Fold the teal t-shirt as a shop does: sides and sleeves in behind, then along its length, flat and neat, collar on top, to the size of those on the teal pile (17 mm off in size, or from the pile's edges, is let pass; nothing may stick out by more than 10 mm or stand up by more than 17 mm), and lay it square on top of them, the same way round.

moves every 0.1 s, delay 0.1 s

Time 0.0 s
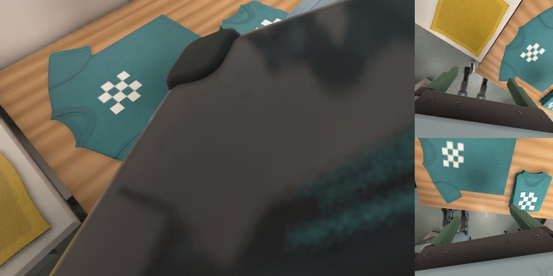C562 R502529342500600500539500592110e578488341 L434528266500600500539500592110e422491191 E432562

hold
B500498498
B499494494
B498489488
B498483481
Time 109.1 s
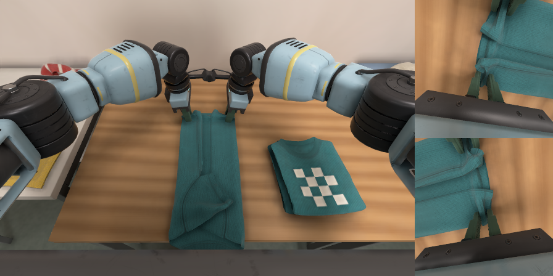C554 R517627362486599501502500600016e570554302 L485625363514599500499500400016e432558302 E500554

R500502498 L499503497
R500502498 L499503497
R500502498 L499503498500500500500
hold
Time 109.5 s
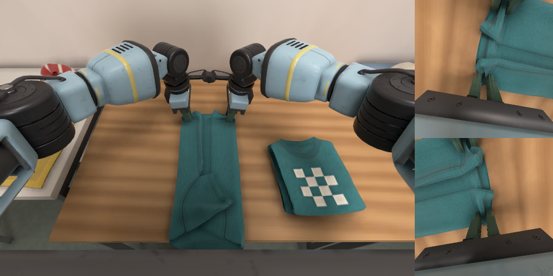C554 R517627362487599501502499600013e571554302 L485625362514599500499500400013e431558302 E500554

hold
R500502499499500500497 L500503499499500500497
hold
L500503499499500500497
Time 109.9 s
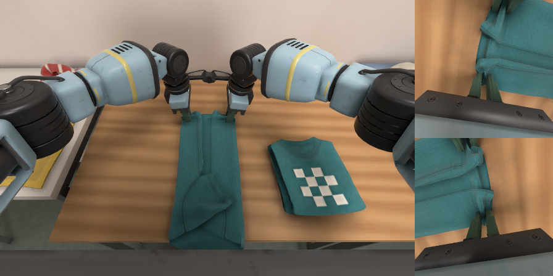C554 R517627361487599501502500600010e571554302 L485625362514599500498500400010e431558302 E500554

hold
L500503500500500500503
R500502500500499500495 L500503500500500500495
R500502500500499500495
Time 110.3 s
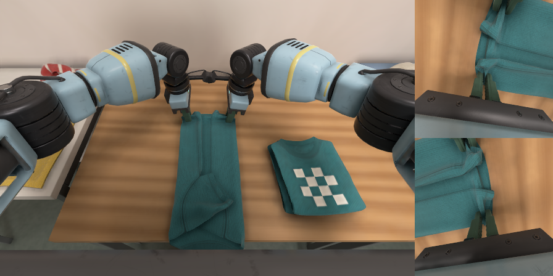C554 R517627361487599500502500600010e571554302 L485625362514599500498500400007e431558302 E500554

hold
hold
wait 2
R500499500 L500501499
R500496498 L500497498
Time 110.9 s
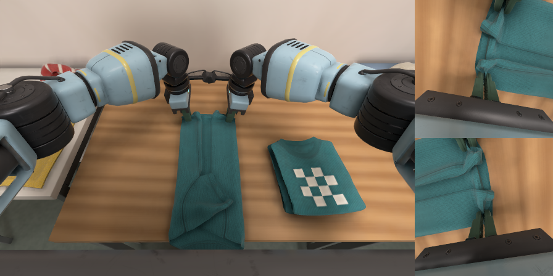C554 R517627361487599500501500600006e571554302 L485625362514599500498500400005e431558302 E500554

R500491496 L499492496
R500485494 L499486494
R500482491501500500500 L500482491501500500500
R499481489502500500500 L500481489502500500500
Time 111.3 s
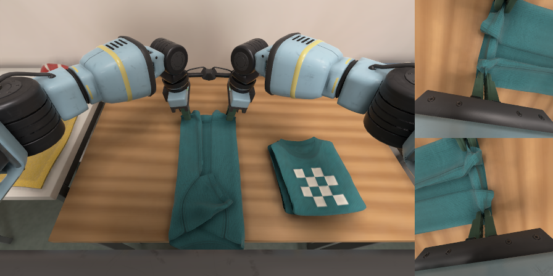C554 R517622359487599501501499600006e574551301 L485620360514599500498501400005e428556302 E500554

R500480488503500500500 L499480488503500500500
R500480487503500500500e518484497 L500480487503500500500e481486498
R500480486503500500500e516483497 L500481486503500500500
R500482484503500500500 L500481485504500500500
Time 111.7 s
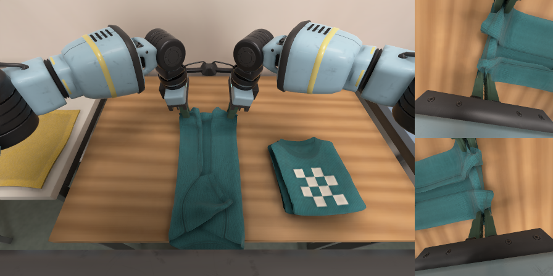C554 R517613354487599506502494600006e581546301 L485612355514599505498505400005e420551301 E500554

R500483484503500500500 L500482484504500500500
R500483484504500500500 L500483484503500500500
R500483483504500500500 L500483484503500500500
R500483483503500500500 L500483485504500500500
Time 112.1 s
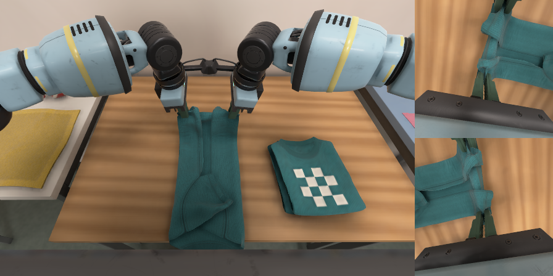C554 R517606347487598512502488599006e588540299 L484604348514598511499511401005e413547300 E500554

R500484483503499500500 L500483484504500500500
R500484484504499500500 L500484484503500500500
R500485483504500500500e508487496 L500485484503500500500
R500484483504500500500 L500485483504500500500
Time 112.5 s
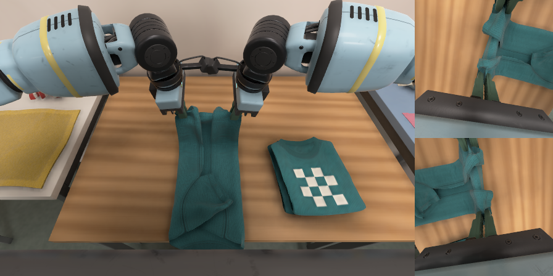C554 R517599340486598517501483598006e593536297 L484597341514598516498517401005e407543299 E500554

R500485482504500500500 L500485482504500500500
R500486482503500500500 L500485482504500500500
R500486481503500499500 L500485482504500500500e491489496
R500486481504500500500 L500486482504500500500e491488496
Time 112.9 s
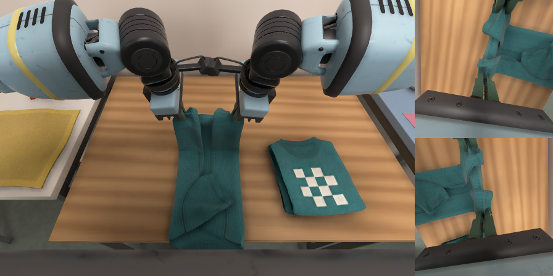C554 R517592333486596523502477597006e597531295 L484590333514596523498523403005e403540297 E500554

R500487482504500500500 L500486482504500500500
R501488483504500500500 L500488483503500500500
R500490485503500500500 L500489486503500500500
R500492488502500500500 L500492488502500500500
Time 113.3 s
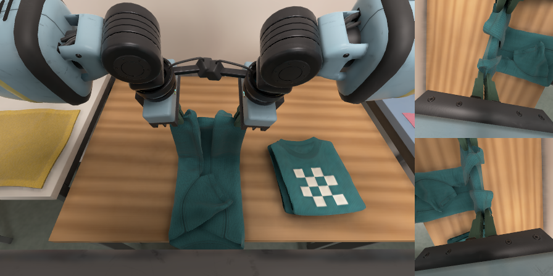C554 R517586325486595529502471596006e600527293 L484585325514595528499528404005e400536296 E500554

R500495491 L500495491502500500500
R500497494501499499500 L500497494
hold
hold
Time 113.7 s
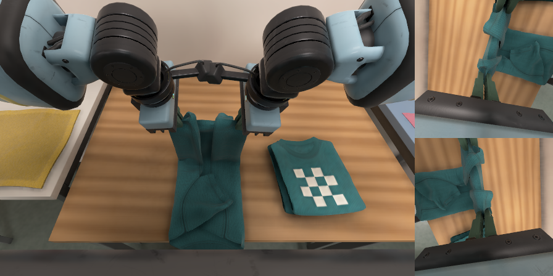C554 R517584321487594531501469595006e600525292 L484583322514594530498531405005e399534295 E500554

R500500500
hold
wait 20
R500500501 L500500502 B499500500
R500500503 L500500503 B497500500
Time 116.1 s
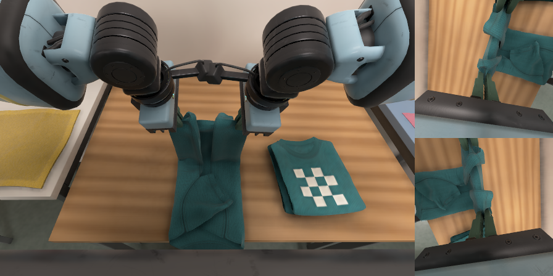C554 R517584321487594531501469595006e600525292 L484583322514594530498530405005e400534295 E500554

R500500504 L500499504 B496500500
R500500505 L500499504 B495500500
R500500506 L500500506501500500500 B494500500
R500500507e499497500 L500501508 B492500500
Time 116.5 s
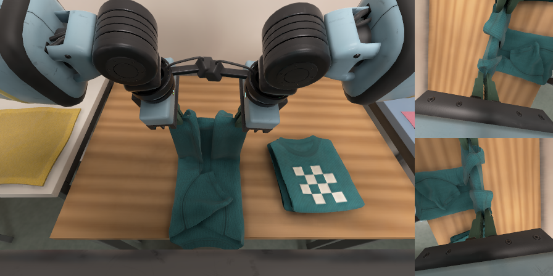C554 R517584323487594530501469595006e600525293 L484582324515594530498531405005e400534296 E500554

R500499508 L500500508 B491500500
R500499510 L500499509 B490500500
R499500511 L500500510 B490500500
R500500512 L500500512 B489500500
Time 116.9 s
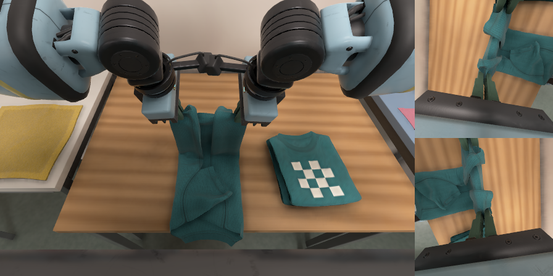C554 R517584327487594530501469595006e599525293 L484583328514594530498531405005e400535296 E500554

R500500512 L500500513 B487500500
R500500513501500501500 L500500513 B486500500
R500499513 L500500513 B486500500
R500499515 L500500514 B486500500
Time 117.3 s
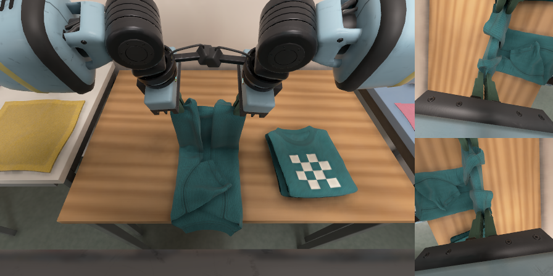C554 R517584333486594531501469595006e598526294 L484583333514594530498531405005e402535297 E500554

R500500517 L500500516 B485500500
R499500516 L500500516 B484500500
R500500515 L500500516 B483500500
R500500516 L499500516e505497502 B483500500
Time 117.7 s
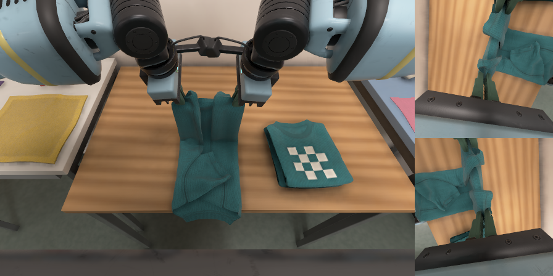C554 R517584340486594531501469595006e597527295 L484583340515594530498531405005e403536298 E500554

R500500517e492497503 L499499517 B483500500
R500500517e492497503 L500499517 B483500500
R500499517e493500503 L500500517 B483500500
R500499516 L500500517 B483500500
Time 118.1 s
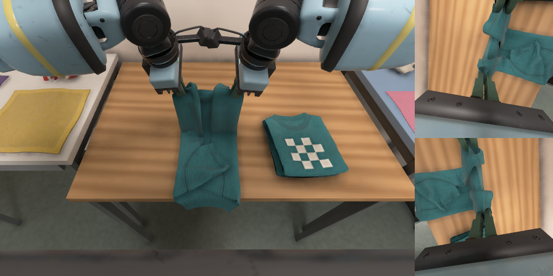C554 R517584347487594531501469595006e594527296 L484582347515594530498531405005e406535299 E500554

R500499517 L500500517 B483500500
R500500517 L500500516 B484500500
R500500517 L500500516 B484500500
R500500516 L500500516 B484500500
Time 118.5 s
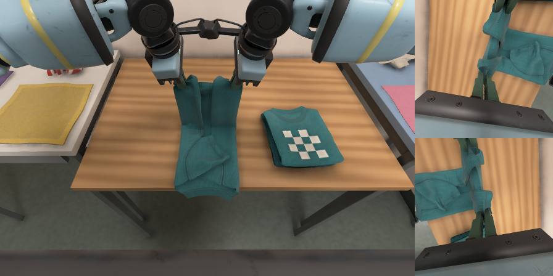C554 R517584354487594531501469595006e591528298 L484582355515594530498531405005e409536300 E500554

R500500515 L500500515 B484500501
R500499515 L500500515 B485500501
R499500514 L500500515 B486500500
R499501514 L500500514 B487500499
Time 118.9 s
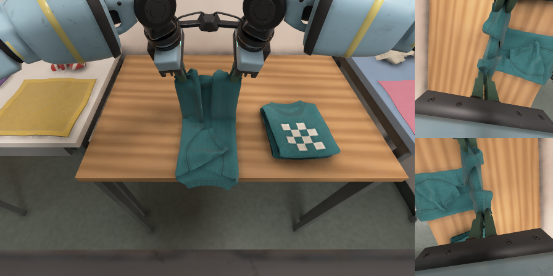C554 R517584361487594531501469595006e588529299 L484583361515594530498531405005e413536301 E500554

R500500513 L499500513 B487500500
R500499511 L500500511 B488500500
R500499510 L500499510 B489500500
R501500511 L500500510 B490500500
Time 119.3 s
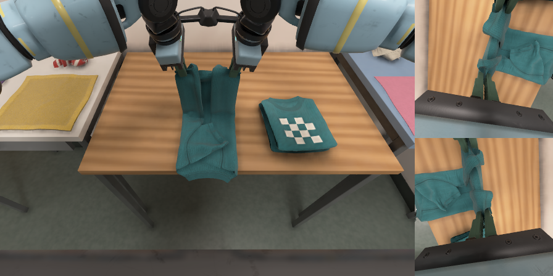C554 R517584366487594531501469595006e584530300 L484583366515594530498531405005e416537302 E500554

R500501510 L500500510 B491500500
R500500508 L500500508 B492500500
R500500506 L500500506 B493500500
R500500505 L500500505 B495500500
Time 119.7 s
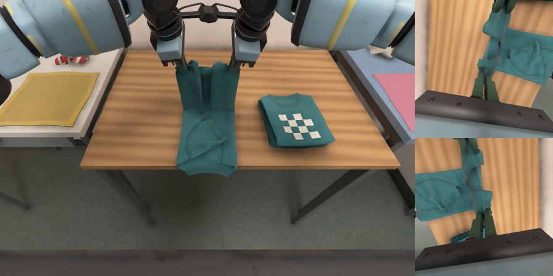C554 R517584370487594531501469595006e582531300 L484582370515594530498531405005e419537302 E500554

R500500504 L500500505 B496500500
R500500504 B497500500
L500501502
hold
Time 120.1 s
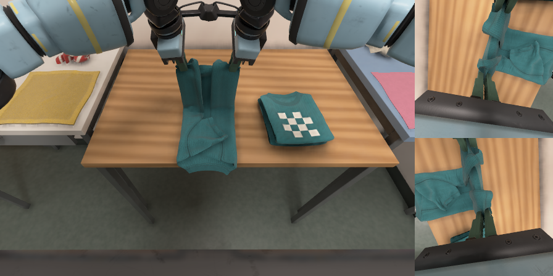C554 R517584371487594531501469595006e580531301 L484582372515594530498531405005e420537302 E500554

hold
L500500500
hold
hold
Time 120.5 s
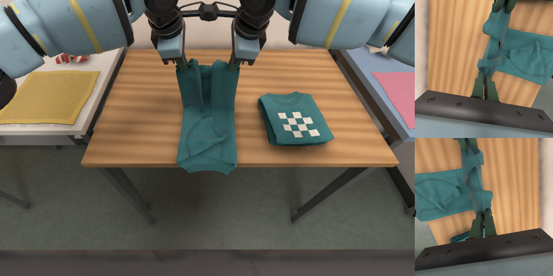C554 R517584371487594531501469595006e580531300 L484583372515594530498531405005e420537302 E500554

hold
hold
R500501498 L500501498
R500503496501500500500 L500503496501500500500
R500506493502500500500 L500506493502500500500
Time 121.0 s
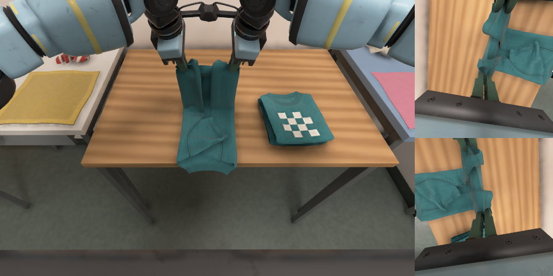C554 R517584371487594531501469595006e581531300 L484583371515594531498531405005e420537302 E500554

R499508491503500500500 L500508490503500500500
R499510487503500500500 L500510487503500500500
R499512485503500500500 L500511485503500500500
R500514483504500500500 L500513484504500500500
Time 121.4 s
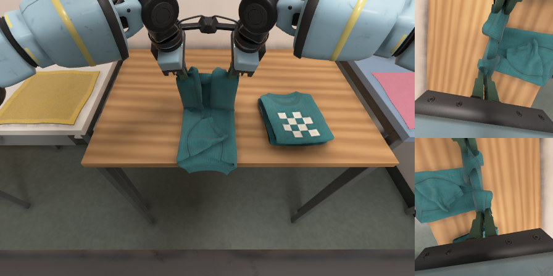C554 R517587367487593534501466594006e584532300 L484586367515593534499534406005e416539301 E500554

R500514483504500500500 L500514483504500500500
R500514483503500500500 L500515482504500500500
R499515482503500500500 L500514482504500500500
R500515482504500500500e509502497 L500514483503500500500
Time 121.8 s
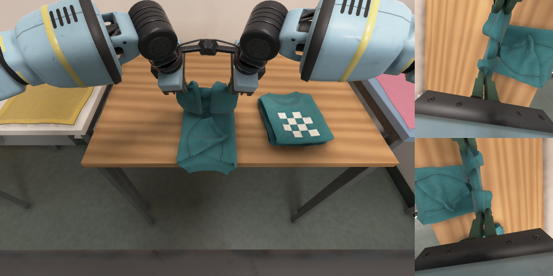C554 R516594359487591540501460592006e590535298 L484593359515591540499541409005e409542300 E500554

R500515482504500500500 L500515483503500500500e490504496
R500515483503500500500 L500515482504500500500
R500516483503500500500 L499515482504500500500
R500515483503500500500 L500516483503501500500
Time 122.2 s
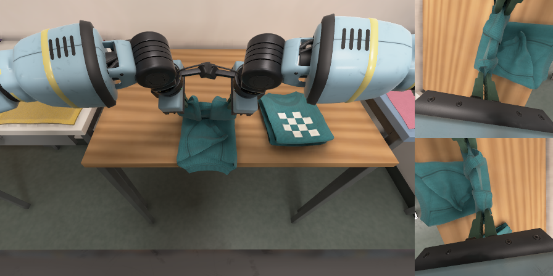C554 R516601351487588545501455589006e593536297 L484599351515588545499545411005e405545298 E500554

R500515482504500500500 L500515483504501500500
R501516482504500500500 L500515483504500500500
R500516483503500500500 L500515482503500500500
R500515483503500500500 L500516482503500500500
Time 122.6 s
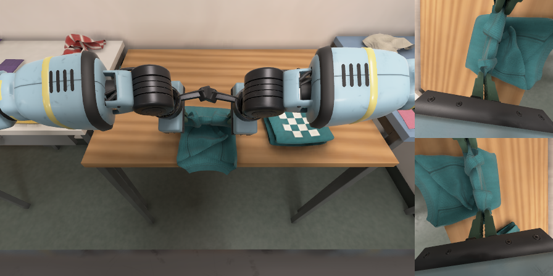C554 R516607344487586550501450586006e596540296 L484606344515586549498550413005e402549296 E500554

R500516483503500500500 L499516483504500500500
R500516482503501500500 L500516483504500500500
R500516483504501499490e499509500 L500515483503500500500
R500515484504500499500 L500515483503500500500
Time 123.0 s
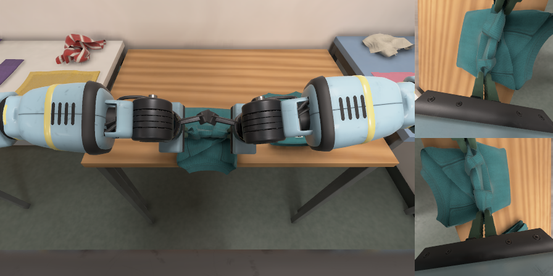C554 R516614336487583554502446584006e597545295 L484613337515583554498554416005e400554295 E500554

R500514485503500500500 L500513485503500500500
R500513486502500500500 L500513486503500500500e501507499
R500510489502500500500 L500510489e501505499
R500507492 L500507492501500500500
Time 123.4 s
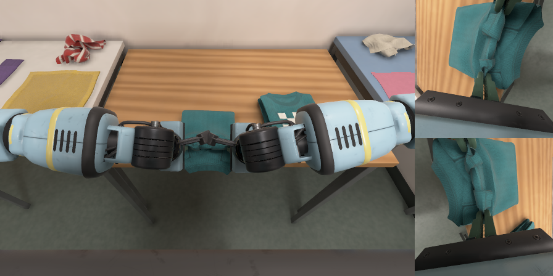C554 R516620330487581557502442582005e596550295 L484618330515581557499558418005e400558294 E500554

R500505495501500500500 L500505495501500500500
hold
hold
hold
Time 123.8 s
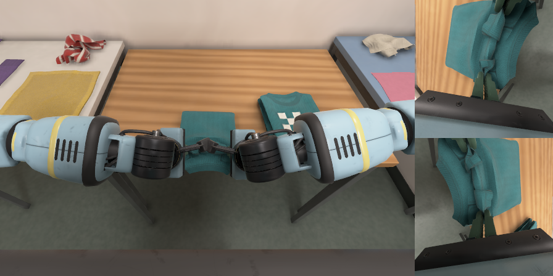C554 R516622328487580558502441581005e596552295 L484620328515580558499559419005e400560293 E500554

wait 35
R500500500499500500511 L500500500499500500511
R500500500498500500517 L500500499498500500517
R500500499494500500500 L500500499494500500500
R500500498490500500500 L500500498490500500500
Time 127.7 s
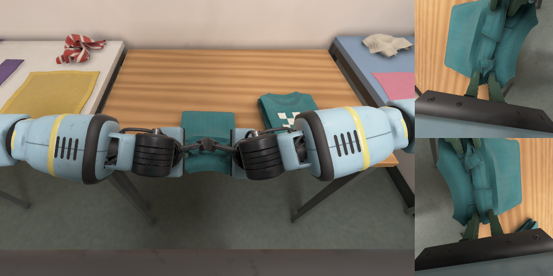C554 R516622328487582556502444583022e596552295 L484620328515582556499556417022e400560293 E500554

R500500497488500500500 L500500497488500500500
R500501495487500500500 L499501495487500501500
R500502493486500500500 L500502493486500500500
R500502492486500500500 L500502492486500500500
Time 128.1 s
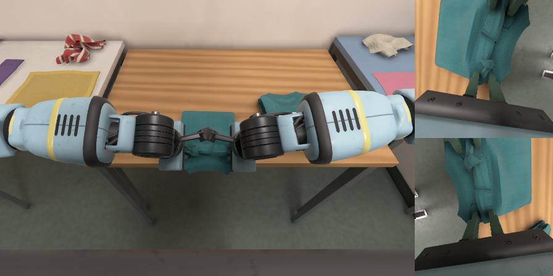C554 R516622326487591540502460591022e597549295 L484620327514591540498540409022e400557294 E500554

R499501492486499501500e499494501 L500502492486500500500
R499501491486499501500 L500501491486500500500
R500501490489500500500 L500501491489500500500
R500501489492500500500 L500501490492500500500
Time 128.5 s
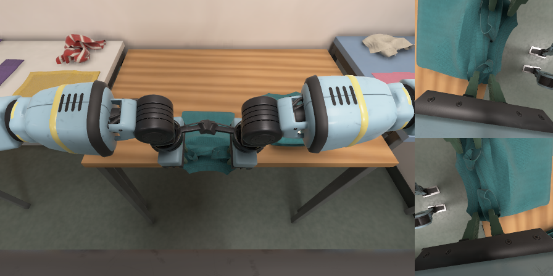C554 R516623322486597521501479598022e596547295 L484621323515597520498521402022e401556295 E500554

R500501489495500500500 L500502489495500500500
R500502490497500500500 L500502490497499500500
R500503490 L499502490
R500503490500500500503 L499502491500500500503
